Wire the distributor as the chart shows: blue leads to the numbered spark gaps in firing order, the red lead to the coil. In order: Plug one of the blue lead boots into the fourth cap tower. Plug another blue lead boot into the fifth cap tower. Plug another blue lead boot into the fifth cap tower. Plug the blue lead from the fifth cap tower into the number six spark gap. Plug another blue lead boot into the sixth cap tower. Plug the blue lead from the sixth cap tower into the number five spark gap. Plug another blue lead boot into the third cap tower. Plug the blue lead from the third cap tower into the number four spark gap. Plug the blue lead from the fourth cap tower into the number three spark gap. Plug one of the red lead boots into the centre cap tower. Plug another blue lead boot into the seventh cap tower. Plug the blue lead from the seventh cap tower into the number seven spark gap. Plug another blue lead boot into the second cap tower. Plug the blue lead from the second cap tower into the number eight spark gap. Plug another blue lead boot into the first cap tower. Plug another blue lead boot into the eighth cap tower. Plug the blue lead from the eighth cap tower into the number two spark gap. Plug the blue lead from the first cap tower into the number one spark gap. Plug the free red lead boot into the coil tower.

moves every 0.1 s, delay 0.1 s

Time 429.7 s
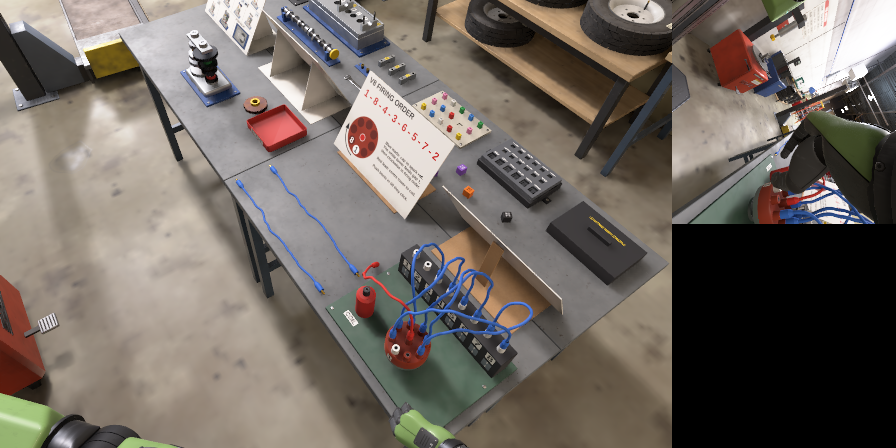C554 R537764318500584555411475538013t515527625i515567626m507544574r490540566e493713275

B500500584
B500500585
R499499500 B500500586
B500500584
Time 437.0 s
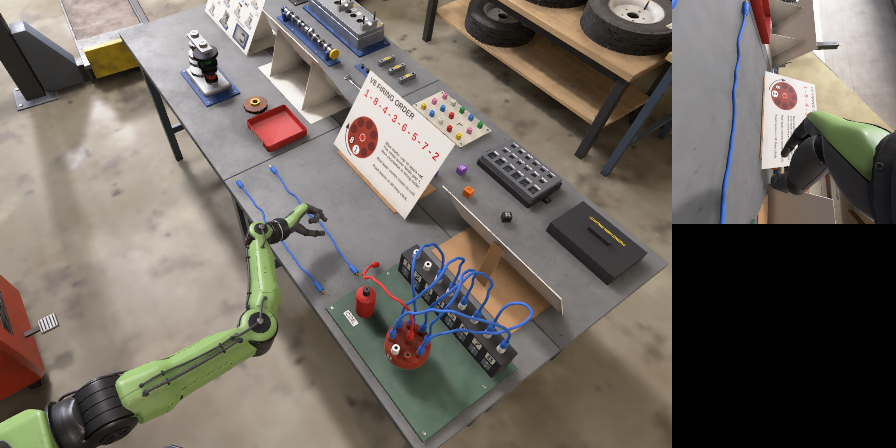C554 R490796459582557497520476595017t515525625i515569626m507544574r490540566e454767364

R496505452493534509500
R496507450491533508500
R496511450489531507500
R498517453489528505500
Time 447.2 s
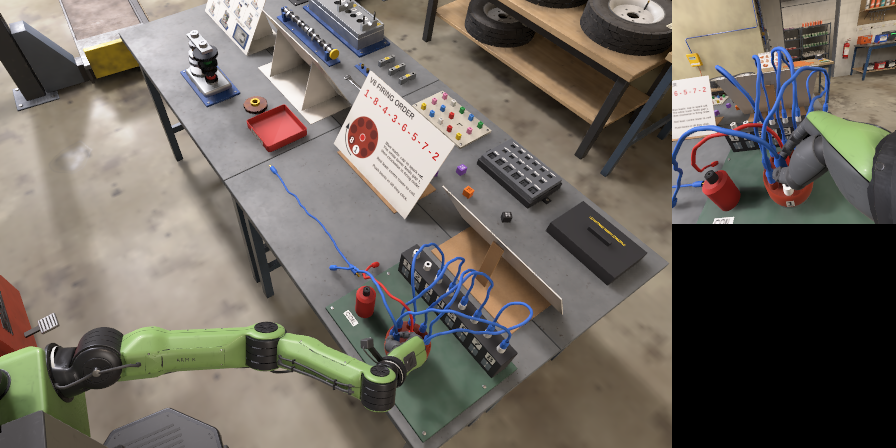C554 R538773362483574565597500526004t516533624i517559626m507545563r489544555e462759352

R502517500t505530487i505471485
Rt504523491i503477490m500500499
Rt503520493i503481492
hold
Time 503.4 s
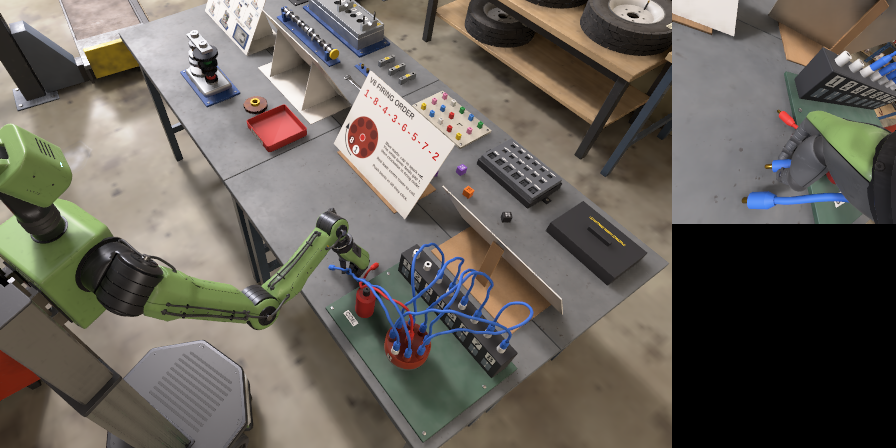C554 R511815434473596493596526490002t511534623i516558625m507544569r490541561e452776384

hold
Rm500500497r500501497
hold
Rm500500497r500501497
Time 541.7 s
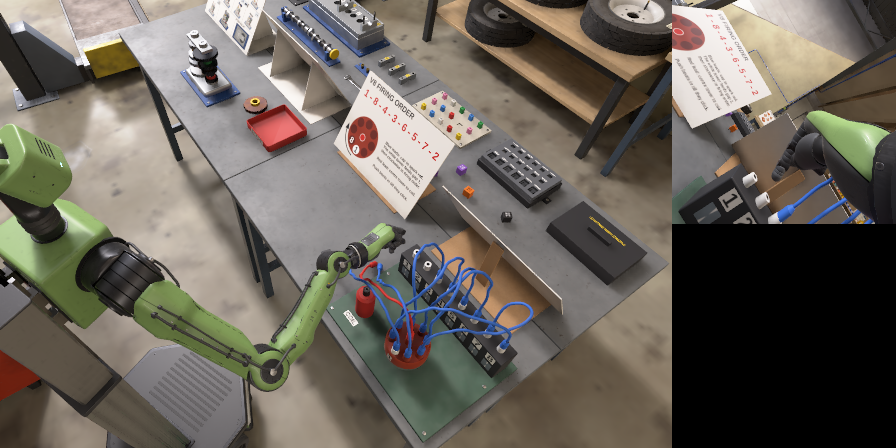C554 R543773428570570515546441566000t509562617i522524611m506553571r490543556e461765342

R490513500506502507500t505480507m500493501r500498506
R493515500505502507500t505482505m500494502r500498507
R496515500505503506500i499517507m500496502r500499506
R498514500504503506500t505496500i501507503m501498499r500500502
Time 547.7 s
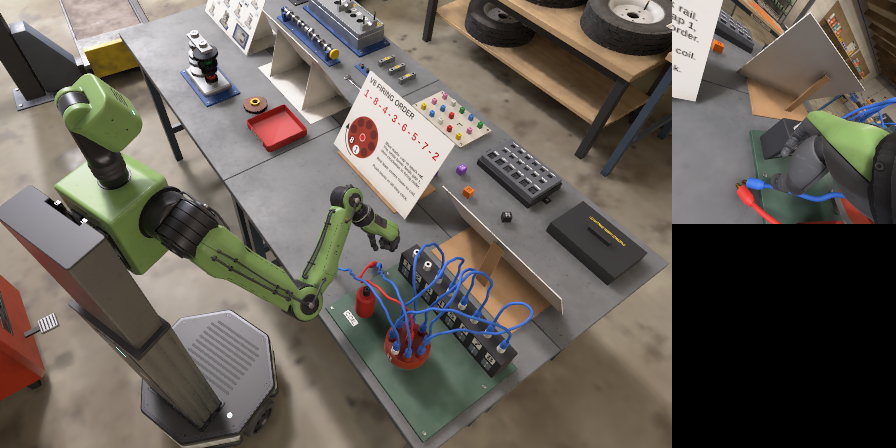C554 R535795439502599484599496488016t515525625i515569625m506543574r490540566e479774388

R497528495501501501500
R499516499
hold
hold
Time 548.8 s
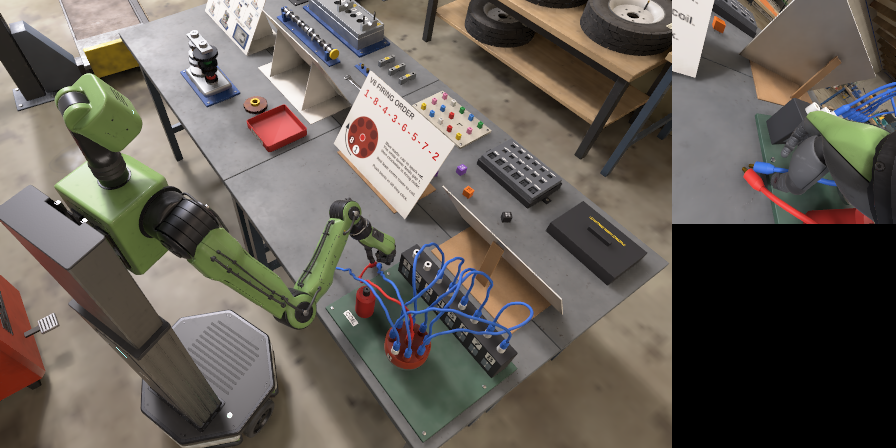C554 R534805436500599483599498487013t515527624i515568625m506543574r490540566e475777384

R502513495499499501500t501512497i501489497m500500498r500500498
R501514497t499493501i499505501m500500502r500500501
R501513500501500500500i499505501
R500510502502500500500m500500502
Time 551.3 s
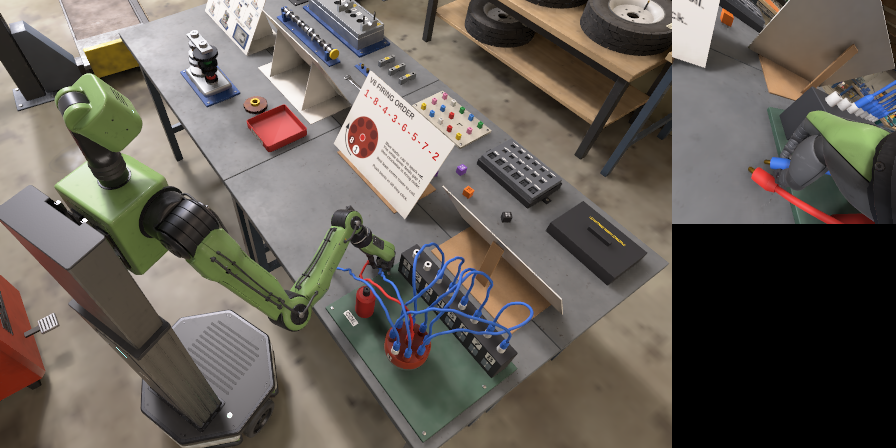C554 R534815438499599488599500488005t515533625i515562626m506543574r490541566e472779384

Rt502519493i503482493m500500498r500500498
Rt504533484i506468483m500500497r500500497
Rt506541478i509460476m500500497
Rt506540478i508462477m500500497r500500497
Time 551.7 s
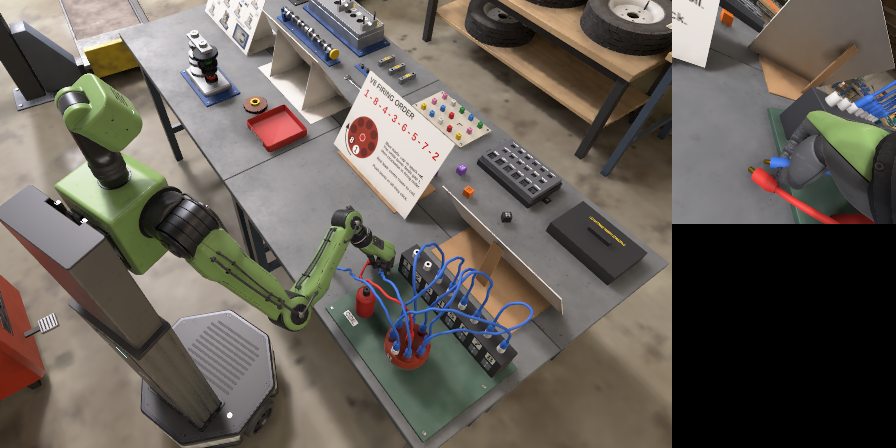C554 R534815438499599488599500488002t515535624i516560625m506543573r490541564e472779384

Rm500500497r500500497
Rm500500497
Rm500500497r500501497
hold
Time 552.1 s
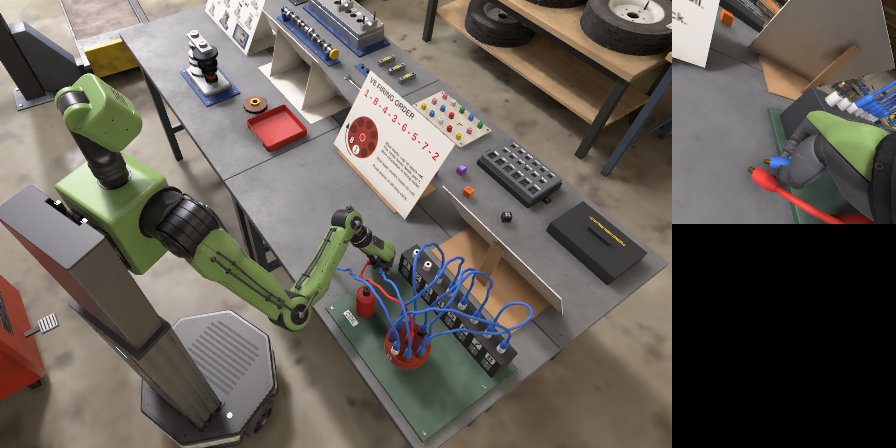C554 R534815438499599488599500488001t515536624i516560625m506544569r490541561e472779384

R500499500i508461477m500500497r500501497
R499488499498500500500
R499473498495499500500m500500497r500501498
R502456500494495497500
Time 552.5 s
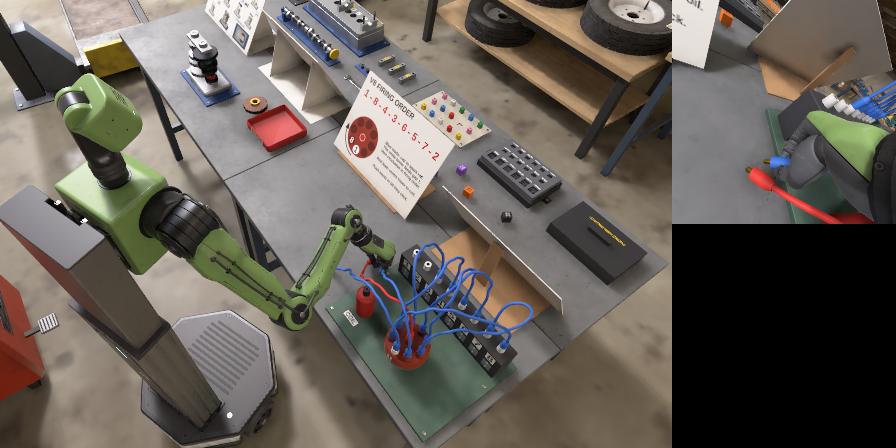C554 R534810437499599485599499489001t515536624i516560625m507544565r490542557e473778384

R505445502495491493500
R509440502495488490500m500501498r500501499
R512439501494488489500
R516440500492487489500
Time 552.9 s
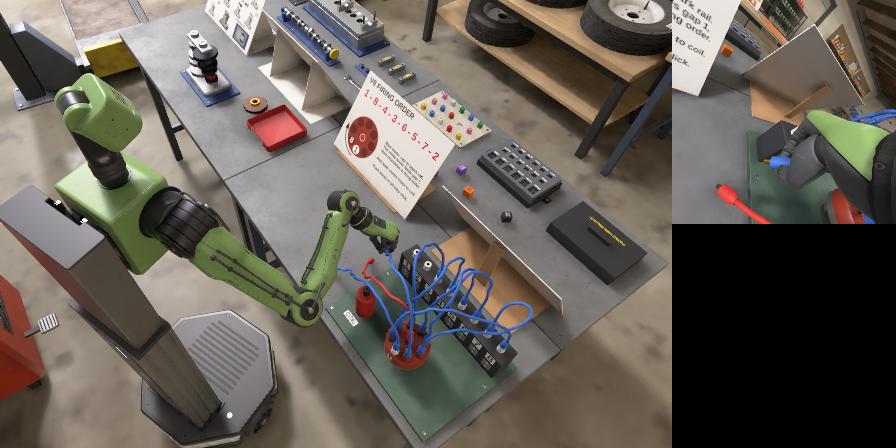C554 R537789438512597479599488502001t515536624i516560625m507544563r490543556e479773384

R520443498490487488500
R526451494486485489500
R532461490480484491500
R535480486476484495500
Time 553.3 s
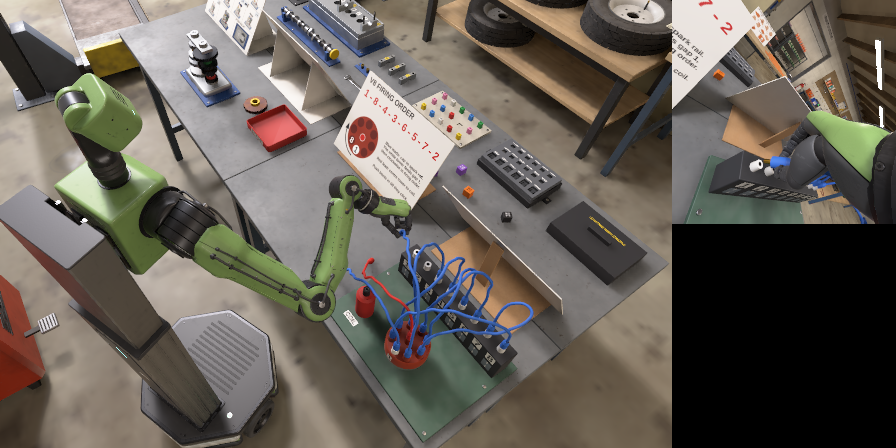C554 R547767436532589467594475526001t515536624i516560625m507545562r490544556e487764383

R535499483473484499500
R532518480474486502500
R527531479478489504500
R517536484486492503500
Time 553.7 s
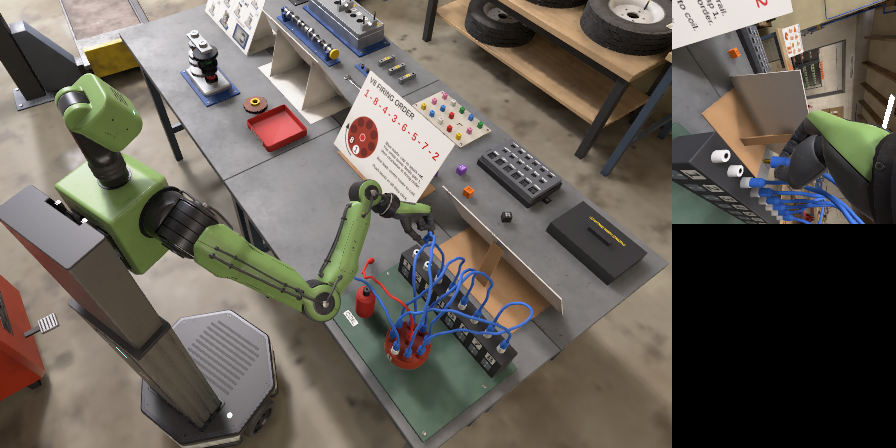C554 R562767428542573445585490551001t515536624i516560625m507545562r490544556e490759381

R506533492494493501500
R500521498
R499509501
hold
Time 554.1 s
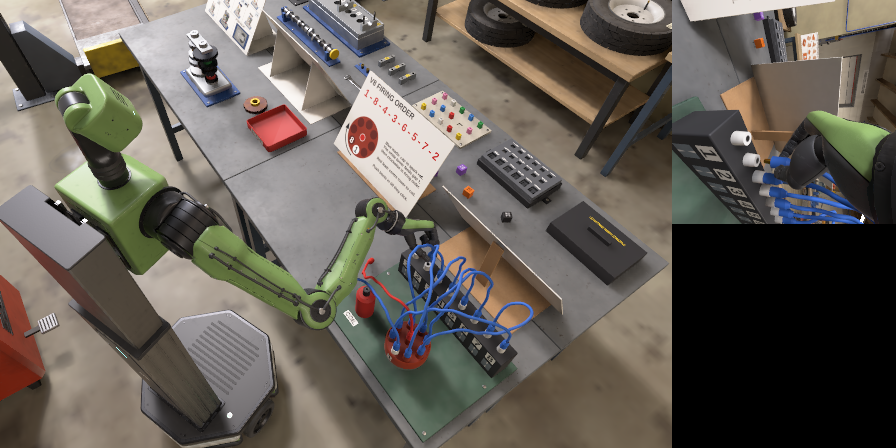C554 R565778424545568442581496558001t515536624i516560625m507545562r490544556e487761376

hold
R499500500500500500500
hold
hold
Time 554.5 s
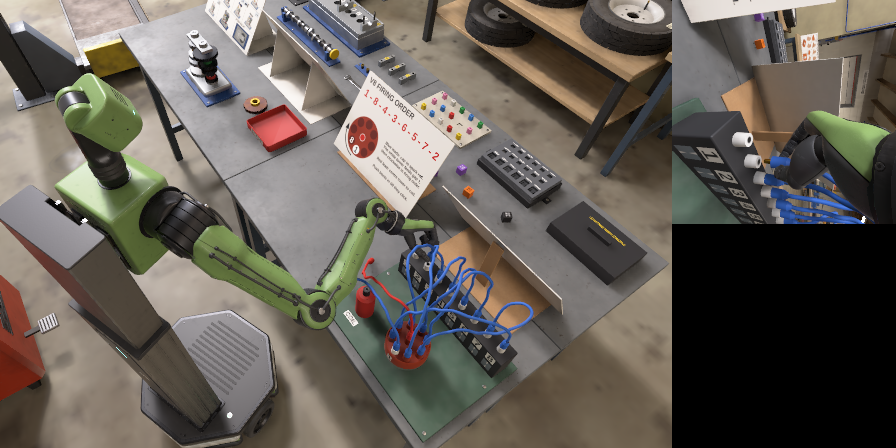C554 R565779424545569443581496558001t515536624i516560625m507545562r490544556e487761376

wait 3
R501501500
R501504499
R501505499500499500500
R500505500
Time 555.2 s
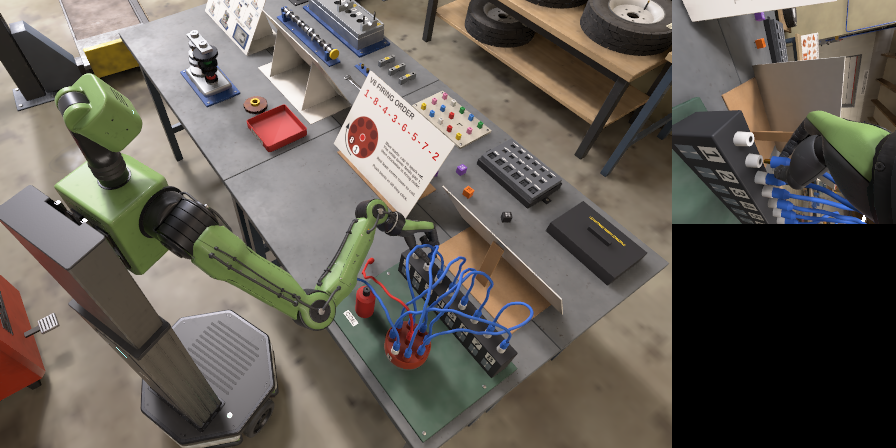C554 R565780424545569443581496558001t515536624i516560625m507545562r490544556e487761376

R500504500500499500500
R500504500500499500500
R499503500
R498502500
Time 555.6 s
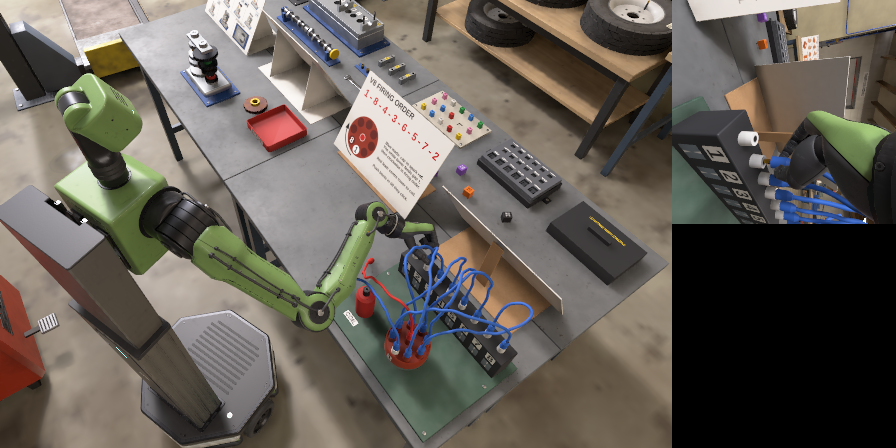C554 R565782424546569443580496560001t515536624i516560625m507545562r490544556e487762375

R498502500
hold
R499501500
hold
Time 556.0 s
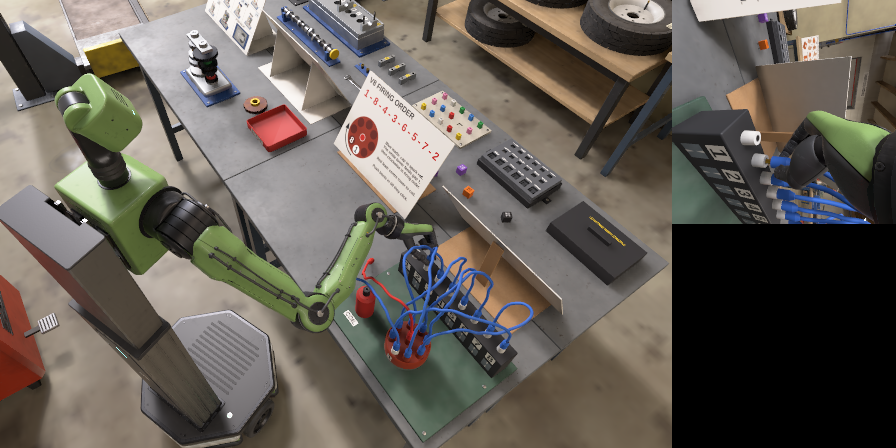C554 R565782424546569444580496560001t515536623i516560625m507545562r490544556e486762374

hold
R498501500
R498502499
R498503499
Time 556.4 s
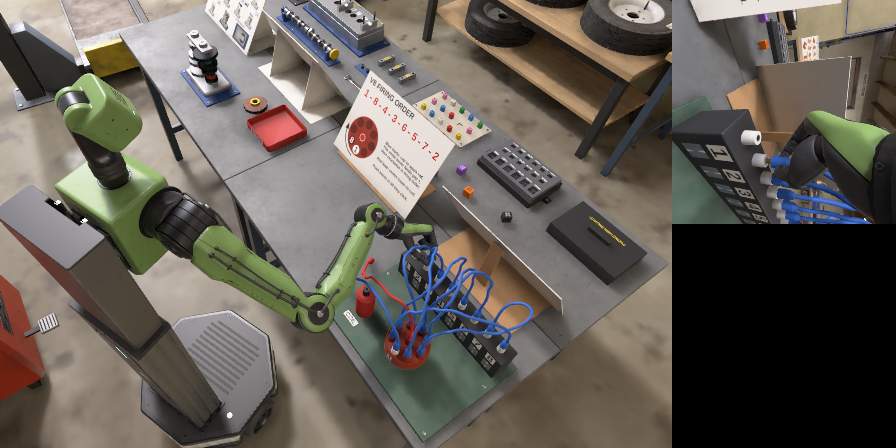C554 R565782424546569444580496560001t515536623i516561625m507545562r490544556e486762374

R498504499
R498505499
R499505499500499500500
R499505500t505537480i509459476
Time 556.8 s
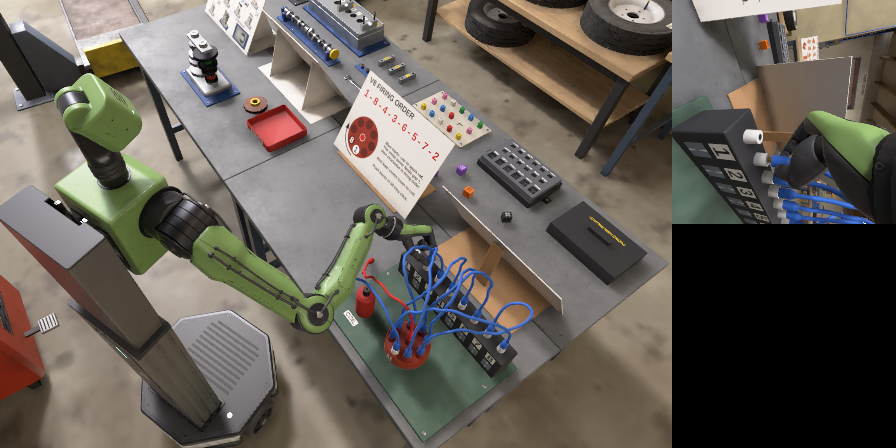C554 R564783424547569444580495560001t515538623i515562625m507545562r490544556e486762373

R499503500499500501500
hold
hold
hold
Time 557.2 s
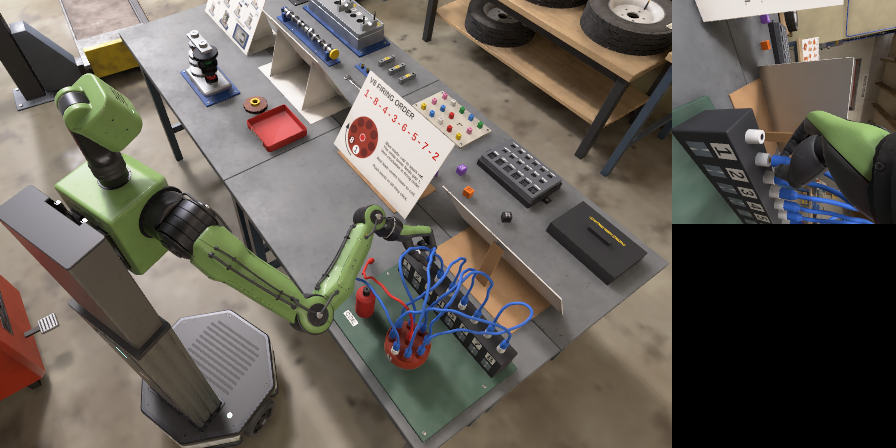C554 R564783424547568444579496561001t515538623i515562625m507545562r490544556e486762373

hold
hold
hold
R499505499
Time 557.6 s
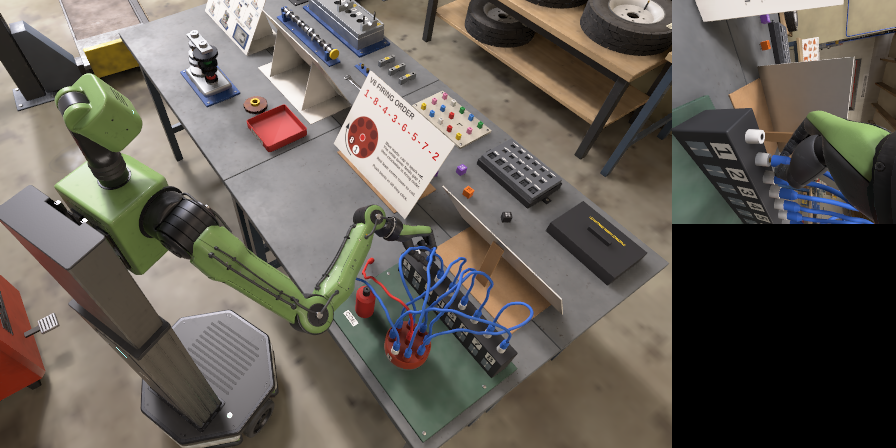C554 R564783424546568444579496561001t515538623i515562625m507545562r490544556e486762373

R498507499500499500500
R498509498t505536480i509458475
R498510498500499501500
R498512498
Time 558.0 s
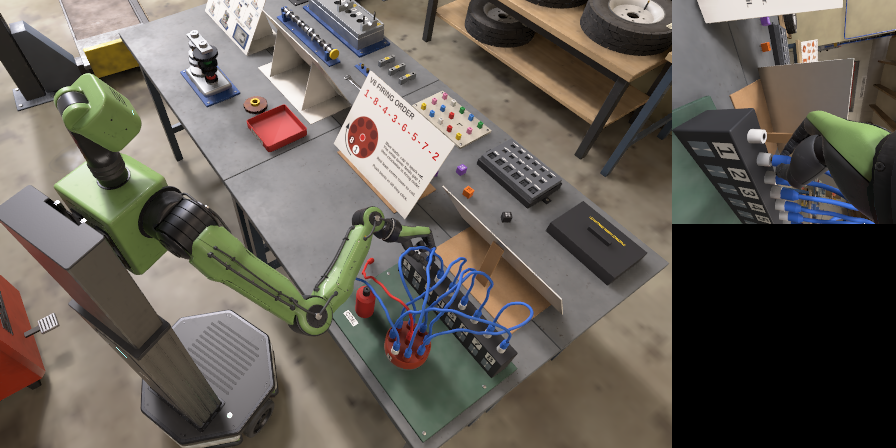C554 R564784423548568445578494562000t514539623i515564626m507545562r490544556e485762372

R497513497t506533482i510455474
R497513496499500502500t507535480i509456476
R497510497
hold
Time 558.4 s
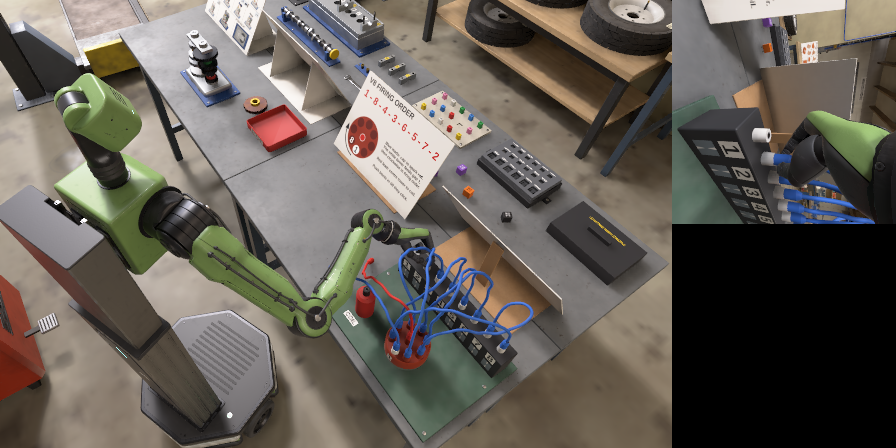C554 R563785423549568446578494563000t513543622i515567626m507545562r490544556e485761371

hold
hold
R501505500500500501500t507528484i509457479m500500501r500499500
R504502503500499500500t504511494i505472490m500500504r500498504
R505501504t502492501i501492498m500499509r500497508
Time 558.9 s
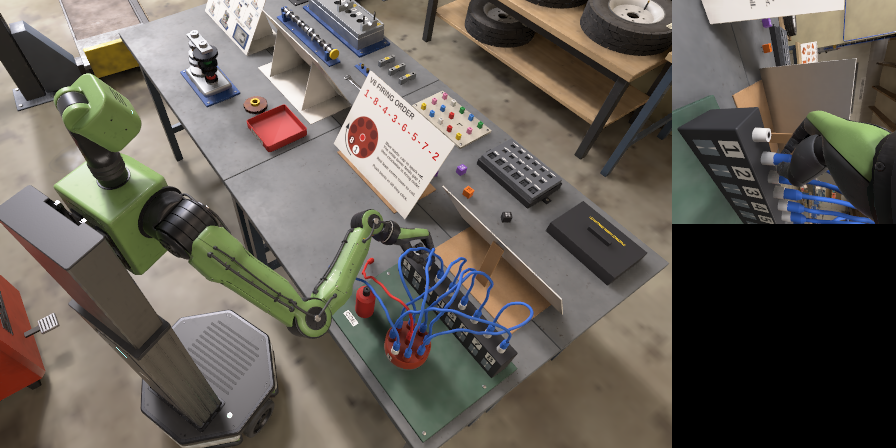C554 R564785423550568446577494563000t514540623i515565626m507545564r490542557e485761371

R504502503t501487502i500502500m500499506r500499507
R503502502t501488501i500505500r500499506
R501499503t501490501m499500502
R494487508t500497500i500502500
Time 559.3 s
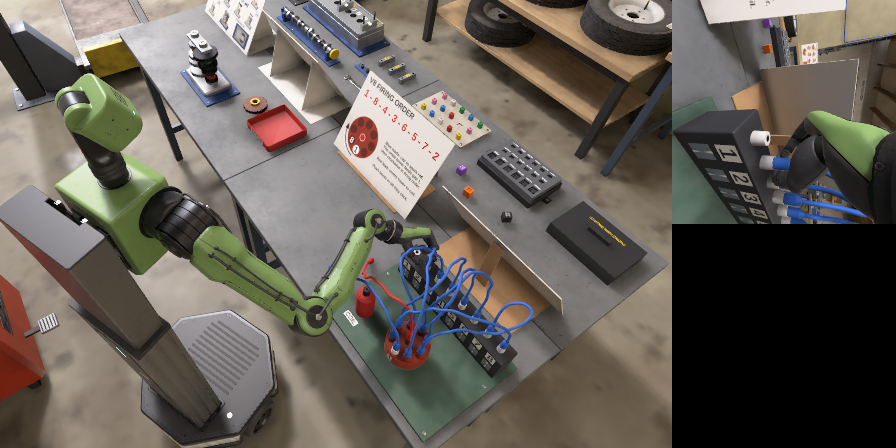C554 R565785424549569446577494563014t515526624i515567625m507544570r490540565e485762372

R486476515500499500500t500501500m500500502
R475469522502499500500m500500502
R464472525505498500500m500500502
R452488524510498501500m500500502
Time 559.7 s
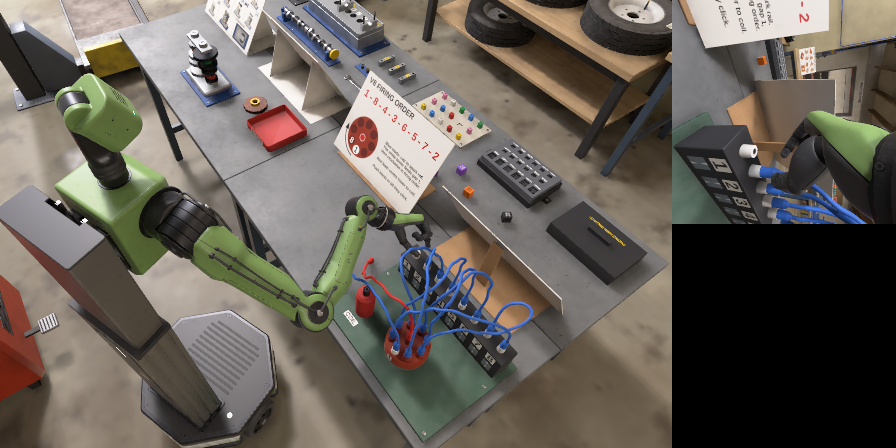C554 R558776431550570448576493564014t515527624i515568625m506543572r490540566e486763376

R444507520514499503500t500499500
R441519515516500506500
R440523512517500507500t500498500i500501500
R440525509518501509500
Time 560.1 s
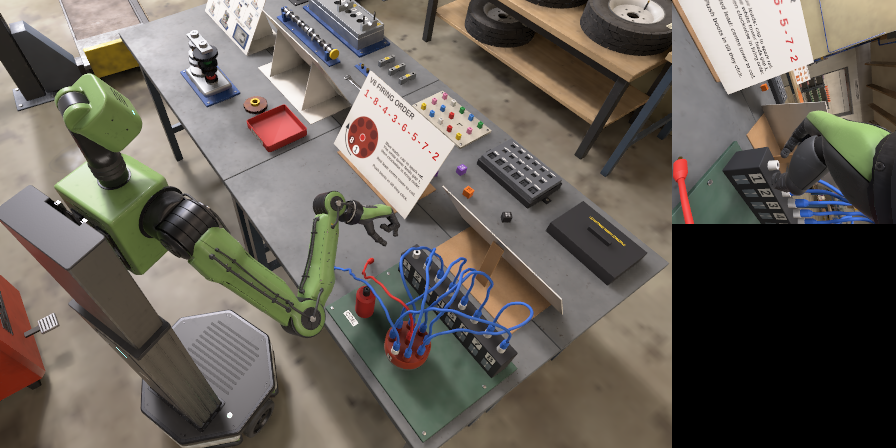C554 R535779439547581465576484563014t515526624i515568625m506543574r490540566e481768374

R440526506518502511500
R440527501517504513500
R442529495515504513500
R452531484509501511500
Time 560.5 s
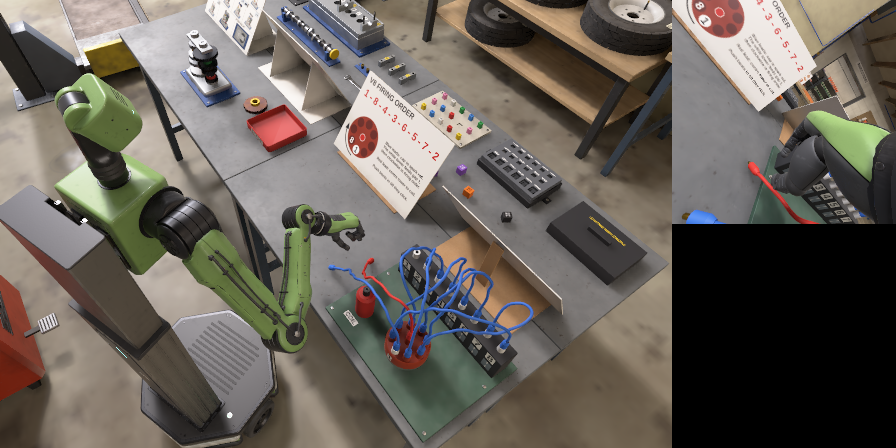C554 R507791441531594487581481556016t515525624i515568625m506543574r490540566e467775364

R465531477503498508500
R481532482502498506500
R494530492504499505500
R499521499504499503500
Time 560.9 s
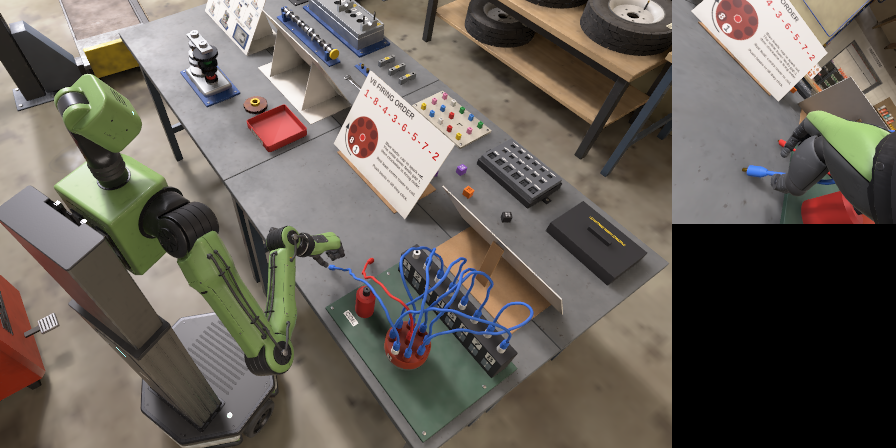C554 R498802434523597492581486556016t515525624i515568625m506543574r490540566e463770352

hold
hold
hold
R500500500
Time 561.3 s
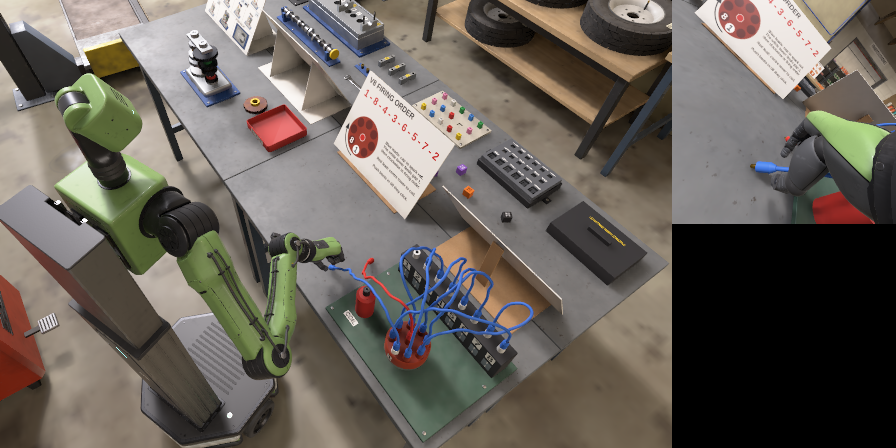C554 R498806434521598495581486557016t515525624i515568625m506543574r490540566e462768349

hold
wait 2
R501506502499500501500
R501511503499499501500
R501516504499497501500
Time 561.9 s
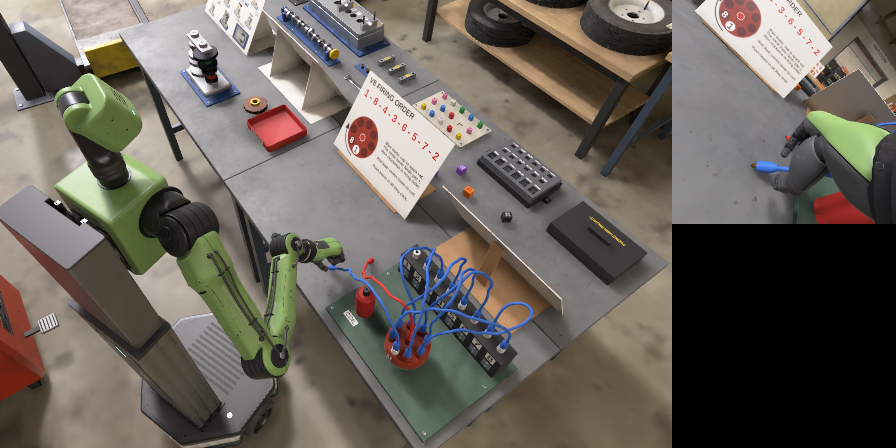C554 R498807435520598494581487557016t515525624i515568625m506543574r490540566e461769349

R501518504498497501500
R501516504498498501500
R500512503499498501500
hold
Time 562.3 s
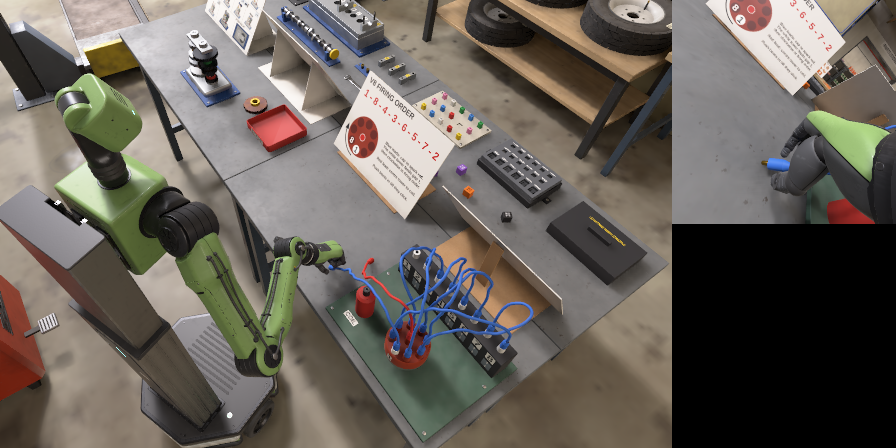C554 R499814436519598492579489560016t515525624i515568625m506543574r490540566e456774352

hold
R500500500
Rt500503500i500497500
Rt501509498i501492498m500500498r500500498
Rt500505499i500495499m500501500r501500500
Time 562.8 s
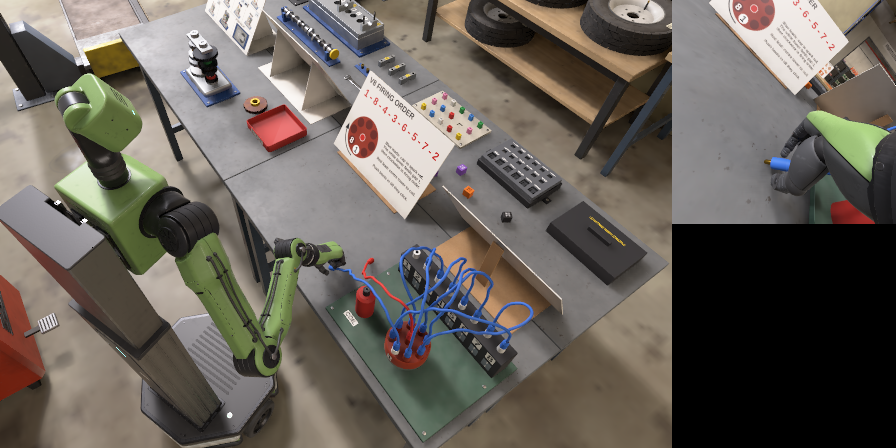C554 R499815436519598492579490561015t515525624i516568625m506543574r490540566e455775352

Rt501516495i502485495m500500498r500500498
Rt499500501i499500501m500500502r500500501
Rt500498501m500500501
Rt501515496i502485495m500500499r500500499
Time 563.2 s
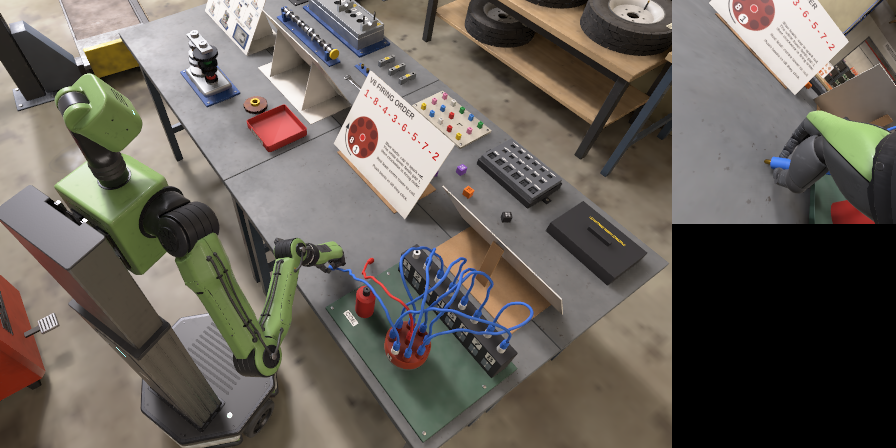C554 R499815436519598492579490561004t515533623i516561624m506543573r490540565e455775352

Rt504532486i506468485m500500497r500500497
Rt505538481i508464479m500500497
Rm500500497r500500497
Rt505537481i508465480m500500497r500500497
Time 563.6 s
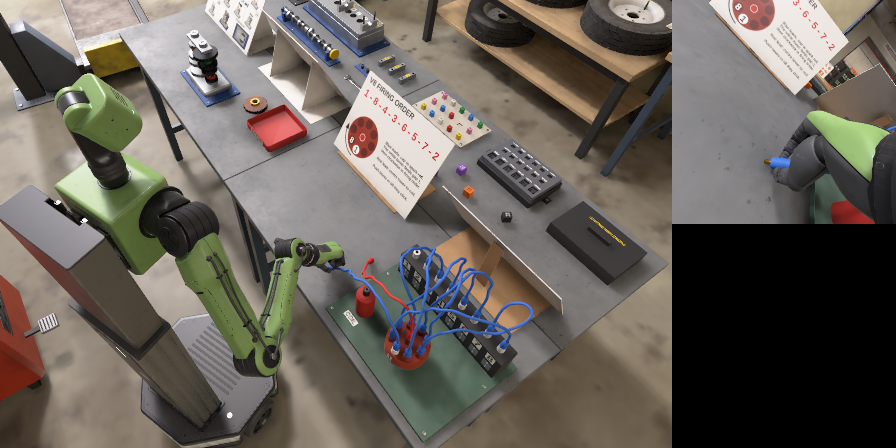C554 R499815436519598492579490561002t516534623i516559624m507544571r490540563e455775352

Rt505537480i508464479m500500497
Rm500500497r500501497
R500498500
R501486499497500498500m500500497r500501497
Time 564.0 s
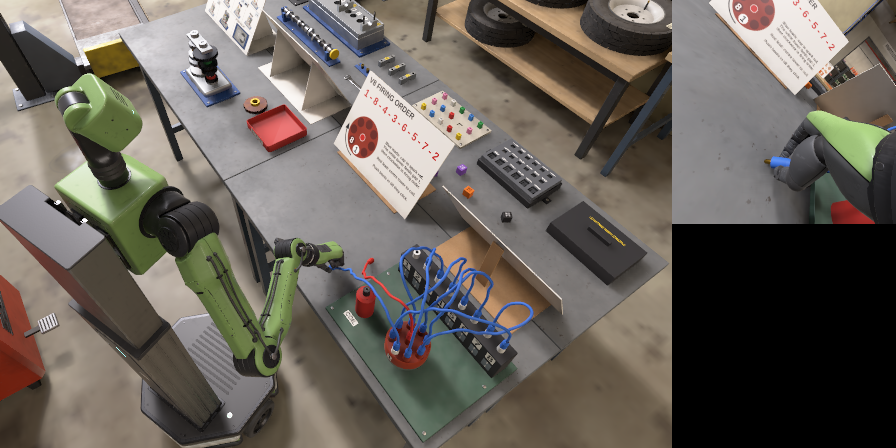C554 R499815436519598492579490561002t516535623i516560624m507544567r490541559e455775352

R504471499495499495500
R511458503494497490500m500500497r500501498
R518451507494494487500
R522448508494494485500
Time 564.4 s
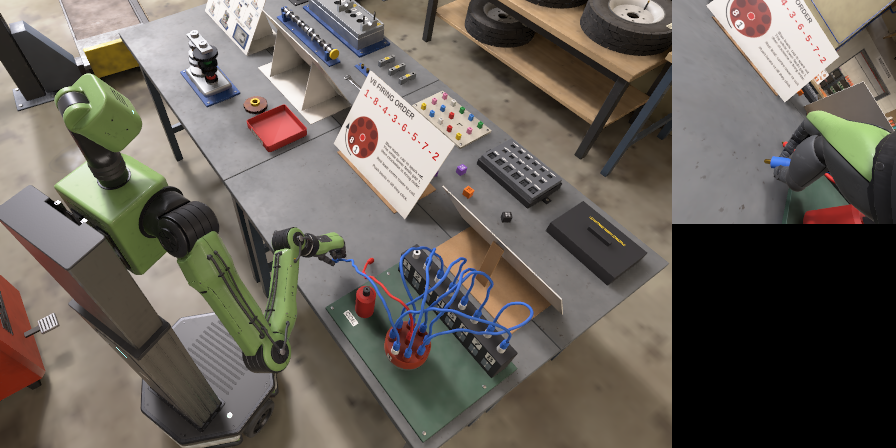C554 R502802437529595487576486564001t516535623i516560624m507544564r490542556e461773354

R525447508494494484500m500501499r500501500
R529448507494495484500
R532449506494497484500
R537454504493500485500
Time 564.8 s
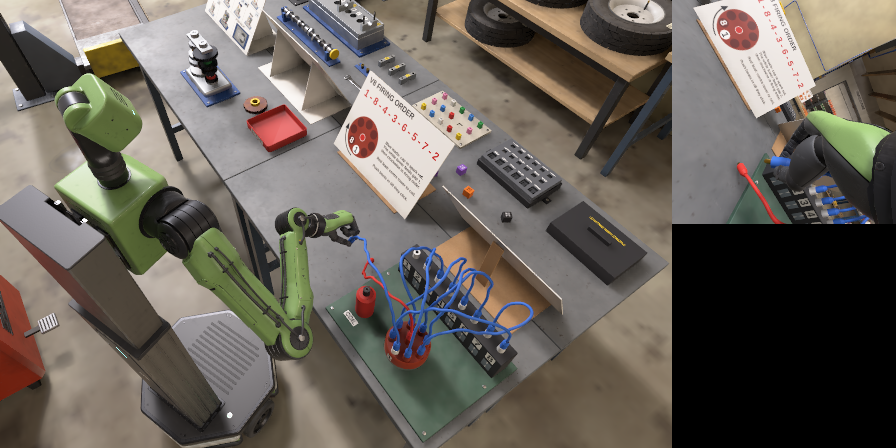C554 R514780440550585482566476571002t516535623i516560624m507545563r490543556e474767359

R543459502491502487500
R550469499490504490500
R556479495488507494500
R559493492487508499500
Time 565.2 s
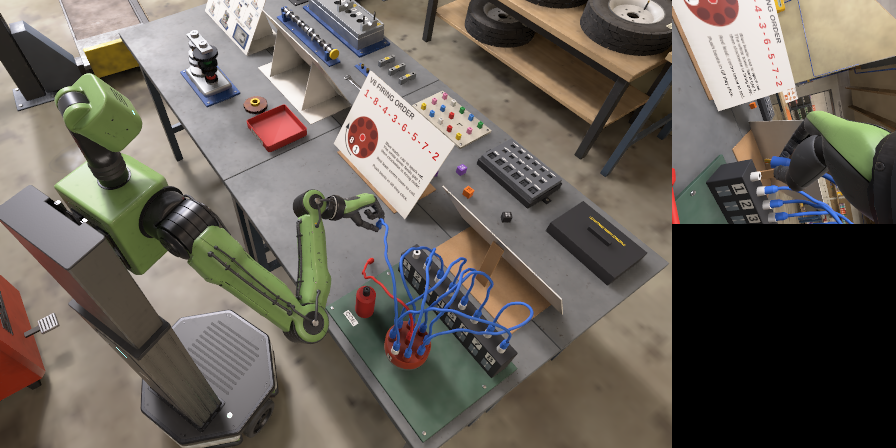C554 R533765440562572470565474572002t516535623i516560624m507545563r490543556e483762367

R558506490487508503500
R550521489488506506500
R539531489489503507500
R521534493493499505500
